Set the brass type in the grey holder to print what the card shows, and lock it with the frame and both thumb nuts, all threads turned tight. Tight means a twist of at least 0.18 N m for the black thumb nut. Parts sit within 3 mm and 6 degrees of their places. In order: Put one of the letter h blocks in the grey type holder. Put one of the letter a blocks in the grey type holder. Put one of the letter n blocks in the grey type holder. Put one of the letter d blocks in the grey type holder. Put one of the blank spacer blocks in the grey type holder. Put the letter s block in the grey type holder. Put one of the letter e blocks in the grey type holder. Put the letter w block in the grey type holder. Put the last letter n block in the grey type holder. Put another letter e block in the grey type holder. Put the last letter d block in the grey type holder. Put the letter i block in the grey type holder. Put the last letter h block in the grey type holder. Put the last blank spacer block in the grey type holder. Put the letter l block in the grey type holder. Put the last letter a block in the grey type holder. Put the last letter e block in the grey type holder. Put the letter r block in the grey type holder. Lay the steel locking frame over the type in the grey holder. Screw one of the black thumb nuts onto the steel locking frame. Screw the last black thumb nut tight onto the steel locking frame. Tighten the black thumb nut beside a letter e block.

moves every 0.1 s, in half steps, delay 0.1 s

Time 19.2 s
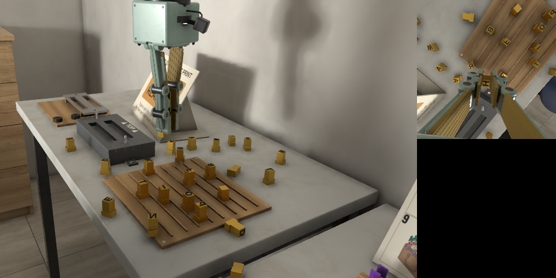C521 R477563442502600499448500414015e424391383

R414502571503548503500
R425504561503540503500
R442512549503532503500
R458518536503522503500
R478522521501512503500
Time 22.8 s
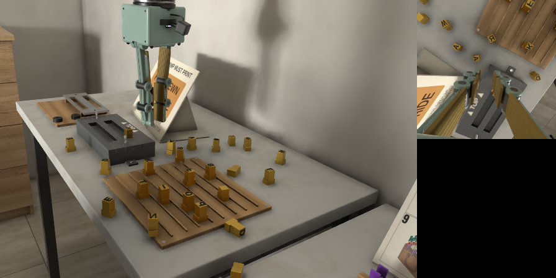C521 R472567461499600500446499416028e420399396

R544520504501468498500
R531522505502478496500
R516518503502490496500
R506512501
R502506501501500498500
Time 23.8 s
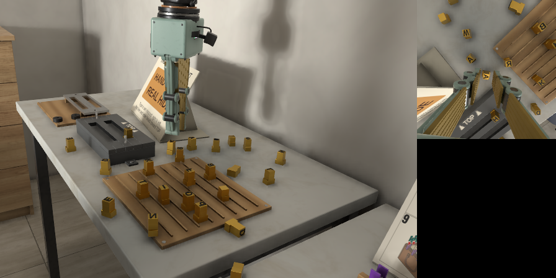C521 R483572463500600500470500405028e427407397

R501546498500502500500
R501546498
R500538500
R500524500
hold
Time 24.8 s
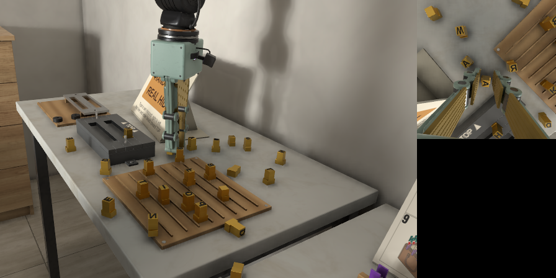C521 R483583463500600500468500405027e430414400

hold
hold
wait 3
R500482500
R500460500
R500430500
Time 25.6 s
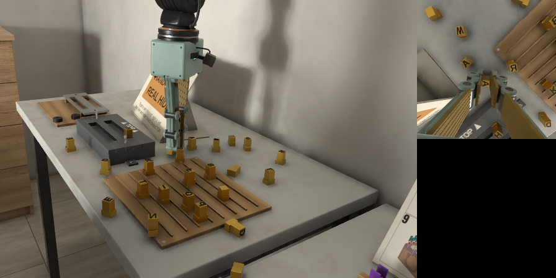C521 R483582463500600500468500405015e429413400

R497416501500494500500
R488422501497476501500
R479442502497456501500
R472470505497436501500
R464486506499422502500
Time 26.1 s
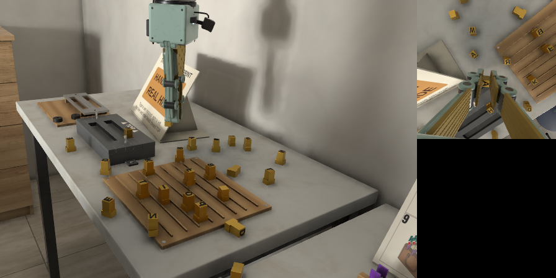C521 R481564463500600500485501401015e423401395

R462496507500418500500
R460496506500416500500
R460496506500416500500
R461498505499418502500
R461498505499418502500
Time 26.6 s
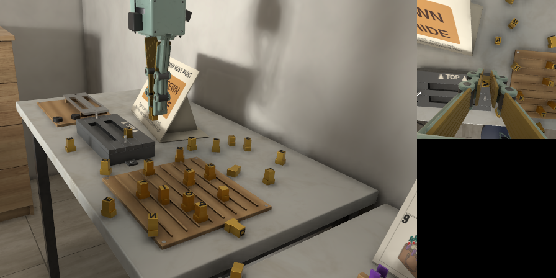C521 R470562465501600500559500419015e417397396

R462496507499416502500
R462496507499416502500
R462496507500416500500
R460498506500416500500
R461498505499418502500
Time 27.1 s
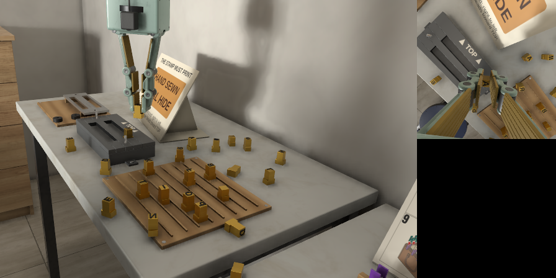C521 R460561466500600501599500486015e411394397

R465500504499426502500
R470502504499434502500
R476510505499448502500
R483518504499462502500
R491534500502480501500
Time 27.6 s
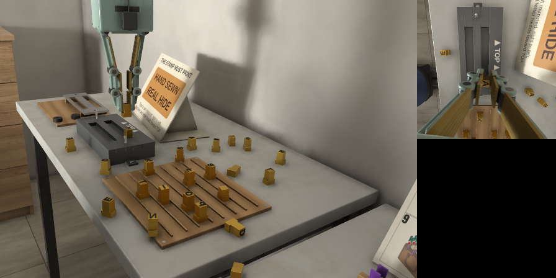C521 R451562468500600500587500549015e406393399

R498546499502494501500
R500542500
R502526501
R500510500
hold
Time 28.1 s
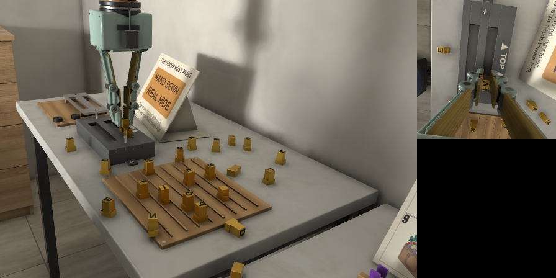C521 R450571468499600500582501557015e409398402

hold
hold
R501508498
R503518497
R504522495500498500500
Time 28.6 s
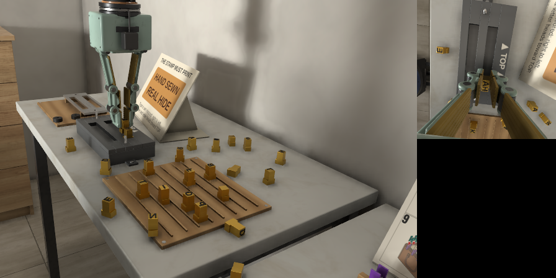C521 R450572468499600500582500557015e409398403

R503516497
R501506498501500498500
hold
hold
R501500498
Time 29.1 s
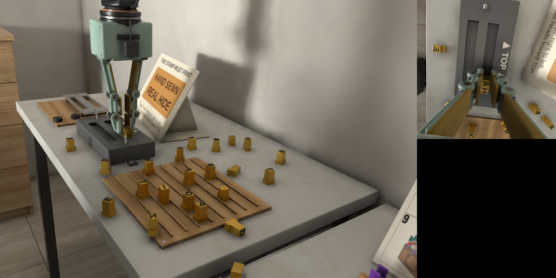C521 R450576467500600501582500557015e410400404

R501500498500500500510
R501500498500500500505
hold
hold
R500498500
R500482500
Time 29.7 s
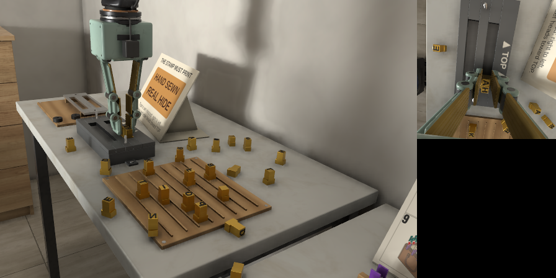C521 R451576467500600501582500557020e410400403

R500464500
R501454494498502499500
R505458485498510499508
R515472461500526500500
R526486431499544502500
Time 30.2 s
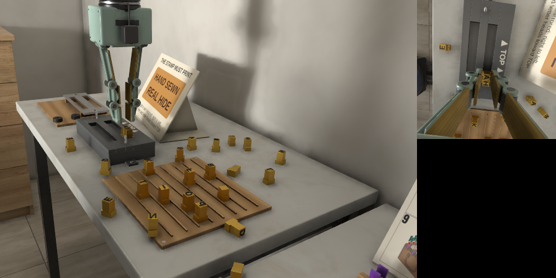C521 R451567466501600501584499555020e408394400

R537498405499562502500
R543500388499574502500
R544502380499578502500
R544504380497578501500
R544504380496578500500
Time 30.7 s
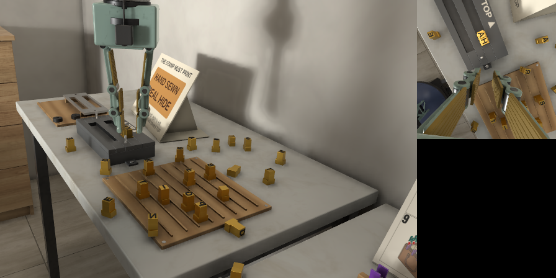C521 R461566440500600502600500499028e415386385

R546502380496578500500
R546502380496578500500
R543502381496576500500
R543504383496574500500
R542504390496572500500
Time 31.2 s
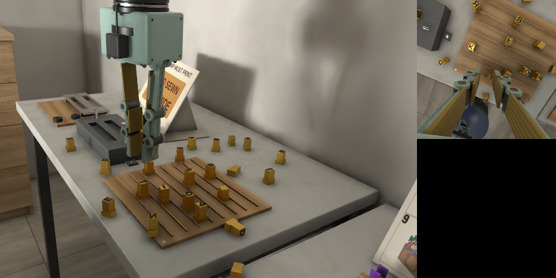C521 R473567408500600502573501432028e426381367

R535504404496562500500
R532504418496552498500
R524508434496542498500
R519510452496532500500
R513512471496520500500
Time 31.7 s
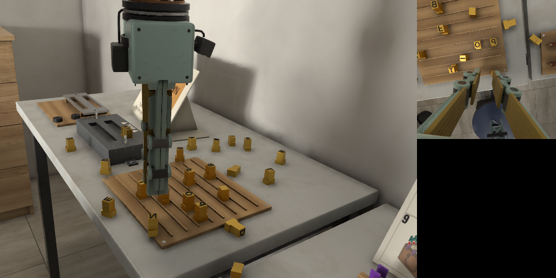C521 R482568383500600502526502403028e434379352

R507512484496510498500
R503508493496504498500
hold
hold
R501514503
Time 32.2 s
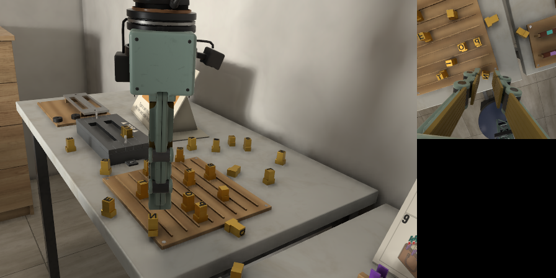C521 R484570378500600500515500401028e437381351

R501530503
R502544501
R498546499
R500536500
R500522500
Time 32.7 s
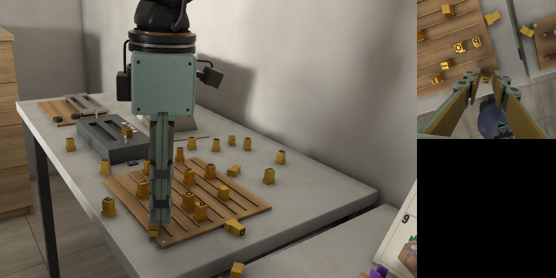C521 R484578378500600500516500401028e441386354

R500508500
hold
hold
R500500500500500500472
hold
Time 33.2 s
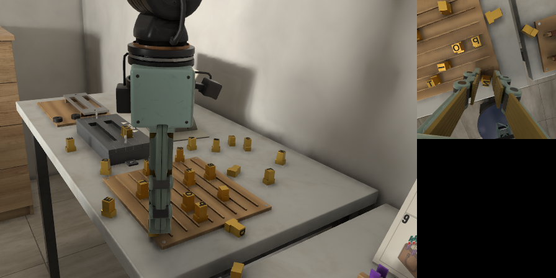C521 R484581378500600500516500401028e443388355

hold
hold
hold
hold
R500480500
R499458502
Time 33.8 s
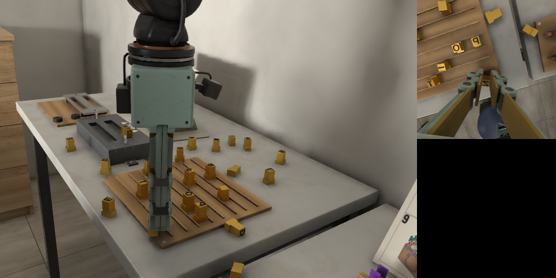C521 R484581378500600500516500401015e443388355

R494428513500492500500
R488414532500480500500
R475430563499460502500
R463462593499442502500
R458488615499430502500
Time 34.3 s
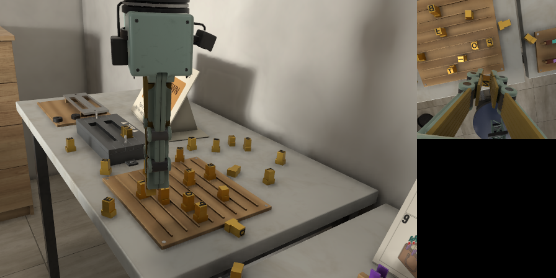C521 R481564385501600500531500405015e431377353

R453494621500426500500
R452496623504424502500
R452498623504424502500
R451498621504424502500
R451500622505424502500
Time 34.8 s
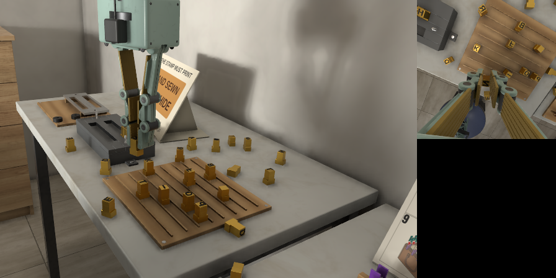C521 R469562417501600498584498446015e420380372

R451498621505424502500
R453498621505426502500
R455500618505428502500
R457498612504432502500
R461500599504438500500
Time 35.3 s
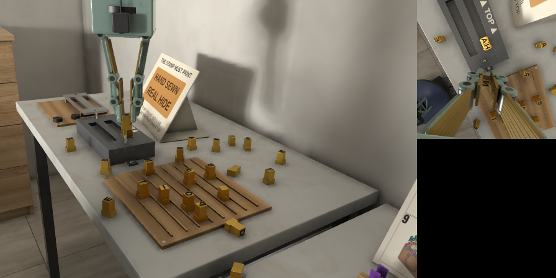C521 R456561449500600499599500514015e410386389

R467504584506448501500
R475512563505460502500
R484520547504472502500
R491536526504484502500
R497548507
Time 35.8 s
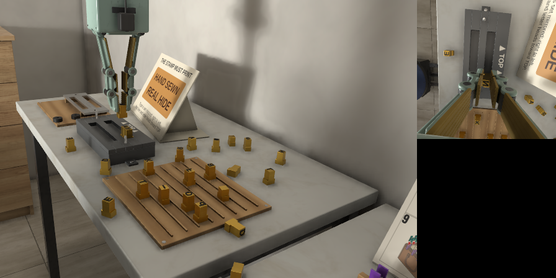C521 R448563470500600499583501555015e405394401

R500544500
R501526498503500499500
R501512498
hold
R500500500
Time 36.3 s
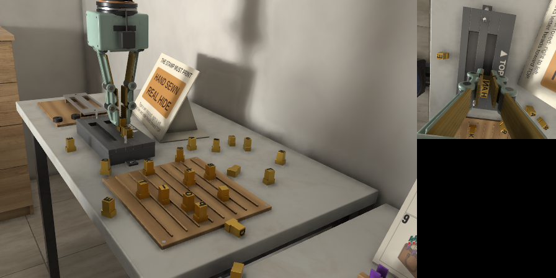C521 R448572471500600501582500558015e407398404

hold
R500502500
R501508498
R502516496
R503520497
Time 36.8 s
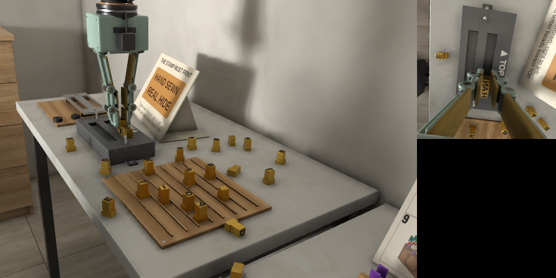C521 R448573471500600501582500558015e407399404

R503516499
R501508498
hold
hold
R500502500500500500510
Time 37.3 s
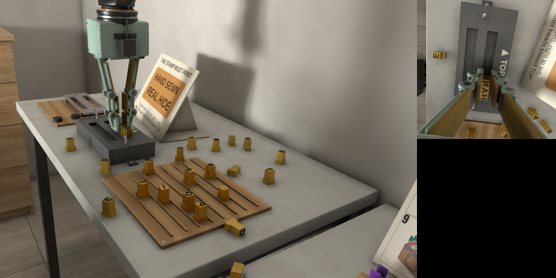C521 R448576471500600501582499558015e408401405

R500502500500500500505
hold
R500502500
R500492500
R500474500
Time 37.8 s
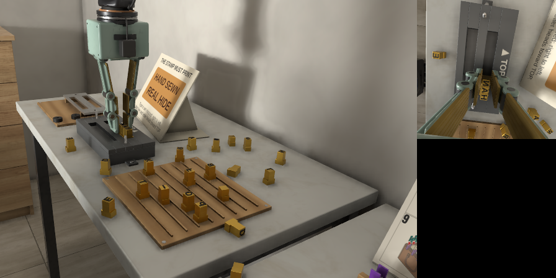C521 R448576470500600501582499557020e408401405

R501460498
R500456496499502502500
R500466476497512501508
R501478448498528499500
R500490419500540500500
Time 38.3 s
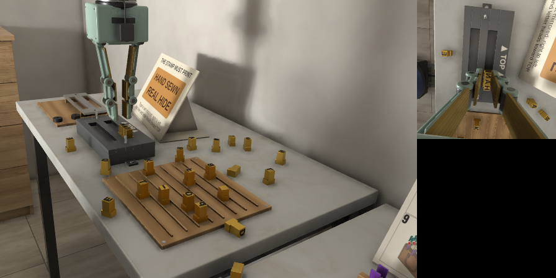C521 R448567467500600501585499552020e406395401

R500500400499550502500
R500506395497552501500
R500510406497546501500
R498514425497538501500
R500518441495530502500
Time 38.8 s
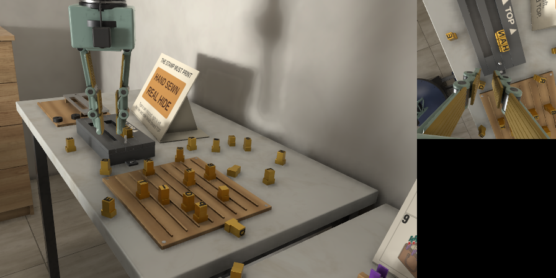C521 R448568442501600502599499511028e408385389

R500520461495520502500
R501520478496510500500
R501514492
hold
R500502500
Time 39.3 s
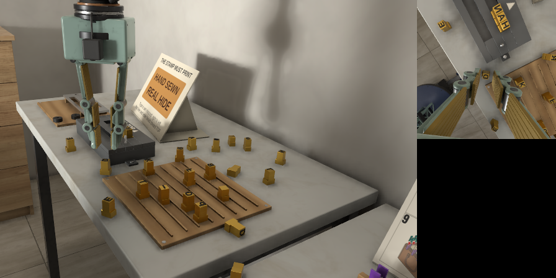C521 R448572434500600500600500498028e411385387

hold
hold
R500514500
R500530500500502500500
R499544502
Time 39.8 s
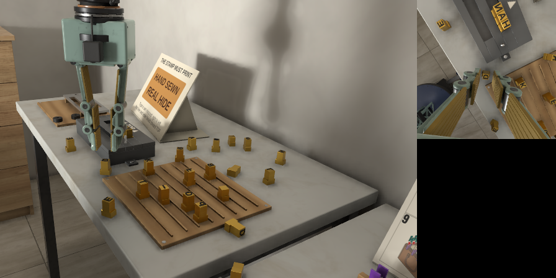C521 R448574434500600500600500498028e412386388

R499544502
R500534500
R500522500
R500508500
hold
